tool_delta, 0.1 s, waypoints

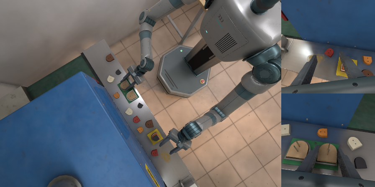R -104 1100 170, -59 72 -37, -54 0 84, 55. L 169 982 -249, -41 73 -55, -80 0 60, 68. Base. Camera 1143, 1 100 10, 100 -1 0

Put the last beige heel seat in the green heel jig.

R496500505500500500490 L500500500500500500500 B500499500
